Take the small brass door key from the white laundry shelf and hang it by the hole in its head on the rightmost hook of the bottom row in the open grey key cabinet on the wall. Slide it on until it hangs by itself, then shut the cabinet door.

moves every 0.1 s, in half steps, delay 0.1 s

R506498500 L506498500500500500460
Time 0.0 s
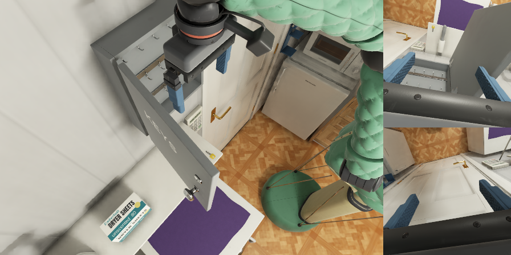C562 R585618438500600500433500426110e689620484 L507585315500600500433500426110e616589344

L507516504500500500460
L510544510500500500460
L513570515500500500460e516508548
L516586518499500501460e522508553
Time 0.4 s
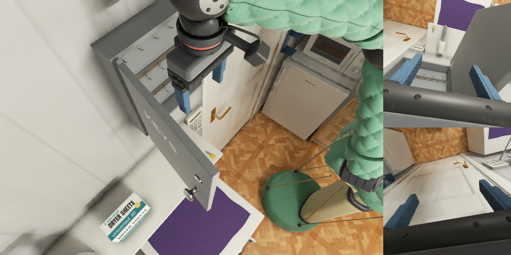C562 R585618438500600500433500426110e689620484 L508595317500600500433500426069e620589350

L518594516499500501470e518512555
L518600516e513516556
L515598516e508518551
L515598516e505518548
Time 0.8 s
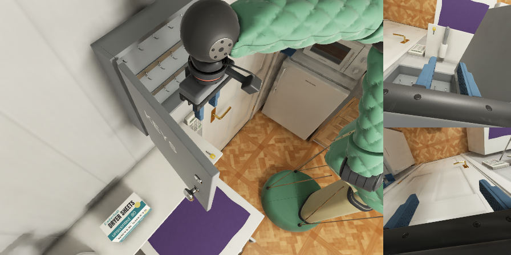C562 R586618439500600500433500426110e689620484 L511617321500600500433500426039e628591361

L515602516e503520549
L515600516e500520547
L516598518e496522545
L518596519e493522543
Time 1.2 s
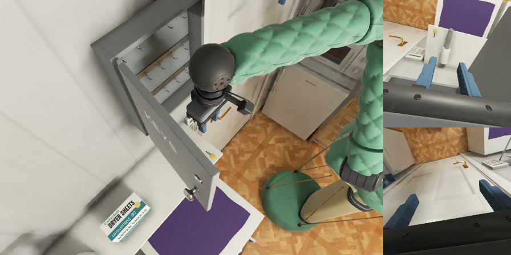C562 R585618438500600500433500426110e689620484 L513640324500600500433500426039e631594370

L518600519e497514527
L515596516500498500500e499502504
L515598516e498498493
L516600515e490506505
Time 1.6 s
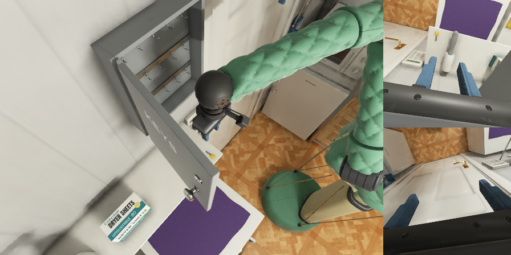C562 R586618438500600500433500426110e689619484 L516666329500600500434500425039e634594371

L516600515e486508506
L513598518e479510511
L514600521e472518521
L514600521e467522527
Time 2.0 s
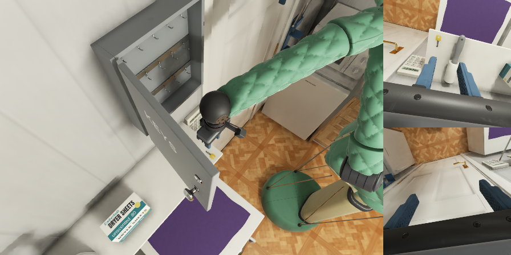C562 R585618438500600500433500426110e688620484 L517686332500600500434500425039e633595372

L515600519e464524527
L516596518e461526527
L516596515e460526526
L515592514e457532531
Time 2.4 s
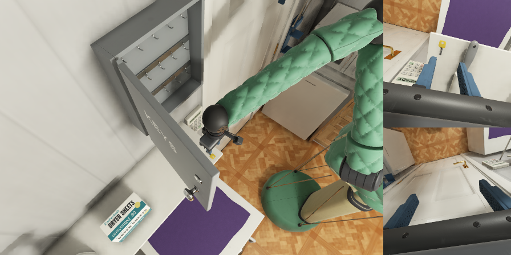C562 R585618439500600500433500426110e689620484 L520709337500600500434500425039e627599377

L513580512e458538540
L512564511e462534533
L509538508
L506512503
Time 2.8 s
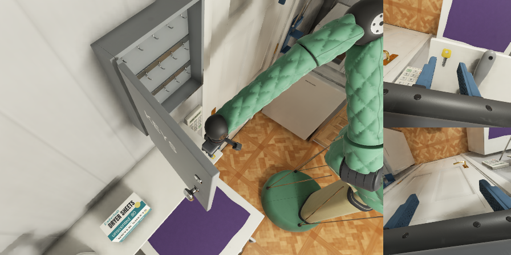C562 R585618438500600500433500426110e689619484 L521724339500600500434500425039e622603381

hold
hold
hold
hold
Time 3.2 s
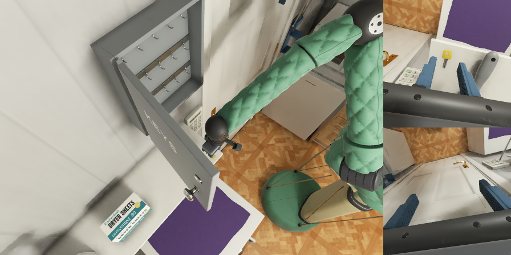C562 R586618438500600500433500426110e689619484 L522724339500600500434500425039e622603381

hold
L504494501
hold
hold
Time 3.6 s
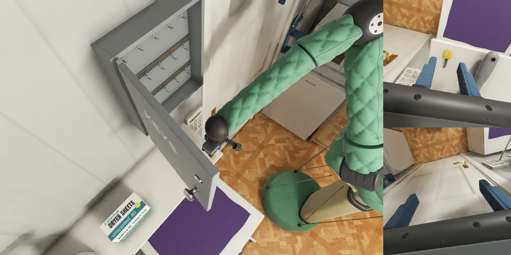C562 R585618438500600500433500426110e689620484 L522724339500600500434500425039e622603381

L506496500
hold
L504500498500500500494
L503516500
L500534503
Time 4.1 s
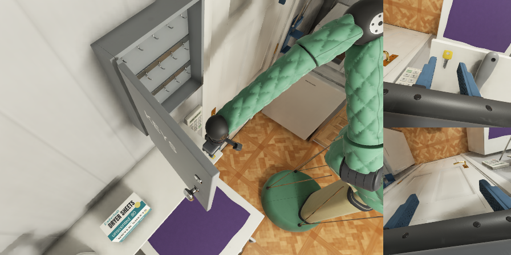C562 R586618438500600500433500426110e689619484 L522725339500600500434500425033e621604382

L497544503500502500497e459520506
L497548500e458520502
L500538500e463520507
L503524500e472518510
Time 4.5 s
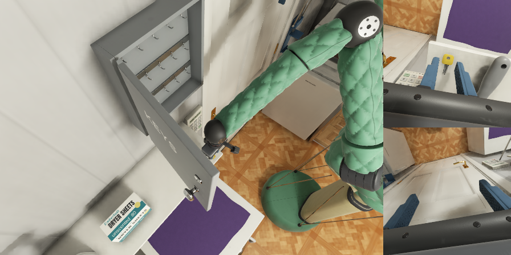C562 R585618438500600500433500426110e689620484 L521736339501600500433500426030e615606381

L504514498
L506508500
hold
hold
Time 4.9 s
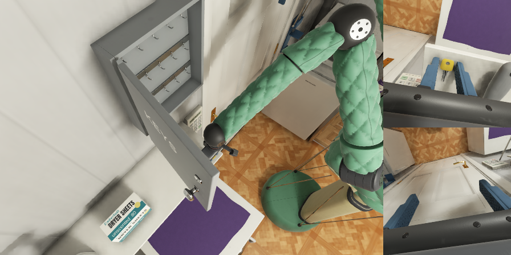C562 R586618438500600500433500426110e689619484 L521738339500600500433500426030e614607381

L503498500500500500494
hold
hold
hold
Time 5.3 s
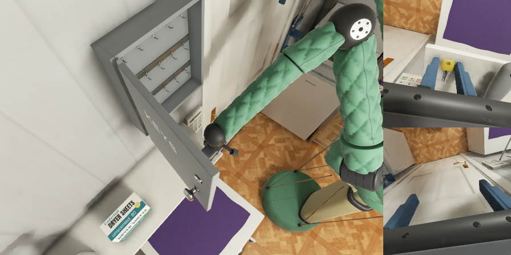C562 R586618438500600500433500426110e689620484 L521738339500600500433500426024e614607381

L503498500500500500494
hold
hold
hold
L504478501501502501494
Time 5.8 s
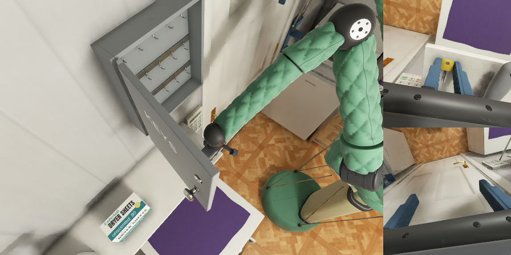C562 R585618438500600500433500426110e689620484 L521738339500600500433500426022e614607381

L504456501503504503500
L504442501506512505500e519478479
L503438503512520511500e522462452
L500440506515526514500e522460441
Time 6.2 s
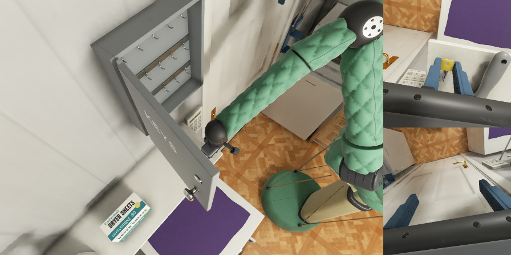C562 R585618439500600500433500426110e689619484 L521728340496600505427500432022e620600374

L498440511516528515500e522472458
L495442520516528518500e521488489
L494444527516528518500e520496508
L494444530513530518500e518494501
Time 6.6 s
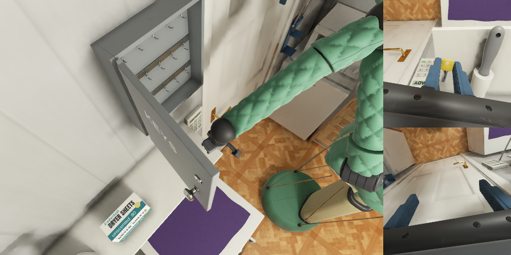C562 R586618438500600500433500426110e688620484 L519714344485597520412497452022e628594368

L494444527512530519500e520496502
L497446524514526521500e518504516
L497442524512526522500e516500509
L495442526511528524500e515500511
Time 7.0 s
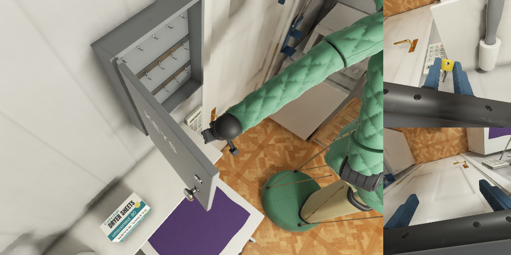C562 R585618438500600500433500426110e689620484 L517702350476591533406486471022e636592368

L495444526511528524500e513498501
L495446528511526524500e511496494
L493442529509524525500e512500505
L493444529508524527500e510498501
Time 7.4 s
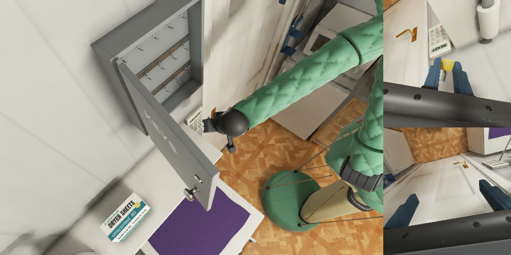C562 R586618438500600500433500426110e688620484 L515692355468585543405472486022e642590367

L496444531508524527500e508498497
L495444528508524527500e508494491
L495444528507522528500e506492484
L494442527507522531500e507496493
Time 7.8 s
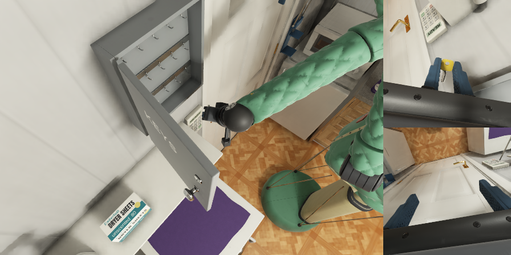C562 R585618439500600500433500426110e688620484 L513681362461575554412453500022e647588363

L495442526507520531500
L497442527507520531500
L497442527505520530500e501498496
L495444526504518531500e500502506
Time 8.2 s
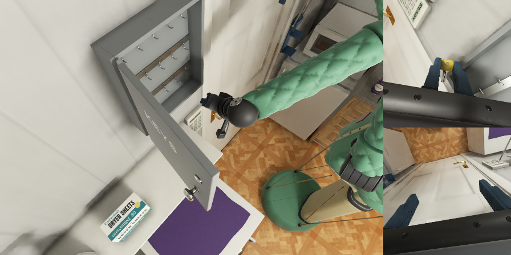C562 R586618438500600500433500426110e688620484 L511667369453561564428432512022e652586360

L495444528504516534500e501498496
L495444528504516534500e501494487
L497442527503514532500e498496487
L497444524502512527500
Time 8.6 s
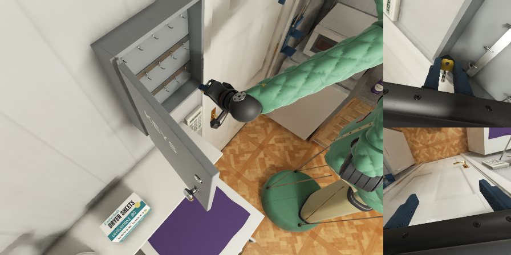C562 R585618438500600500433500426110e688620484 L510657375448549570446418517022e655585357

L498446523500512527500
L501466514482522540500
L503488506463534558500e484508518
L503498500450540568500e482502502
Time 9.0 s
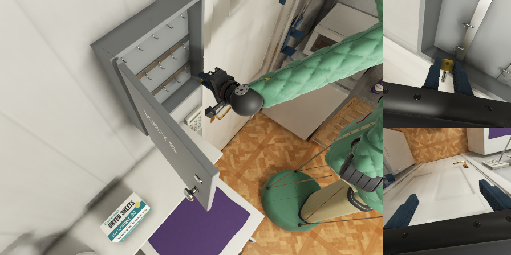C562 R586618438500600500433500426110e688620484 L509650378447542574478409536022e657585357

L501498499446542576500e484498496
L504496498446542576500
L506498497445544577500e484508520
L506496500443544576500e483502498
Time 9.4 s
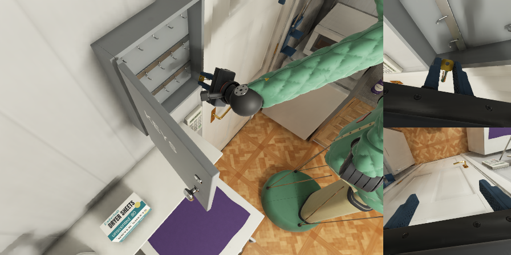C562 R585618438500600500433500426110e688620484 L509650378447542573542438566022e657585357

L506496500445542574500e484500496
L504496498452538567500
L503498500461532554500
L504498501477520531500
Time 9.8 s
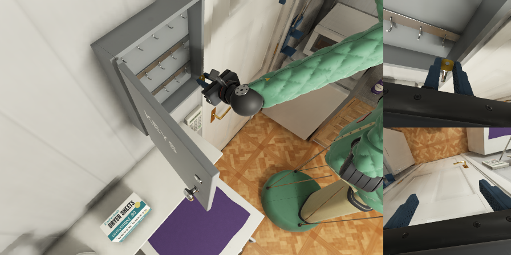C562 R586618438500600500433500426110e688620484 L509650378447542573580497560022e657585357

L503496500492506512500
hold
L504496498500500500500
hold
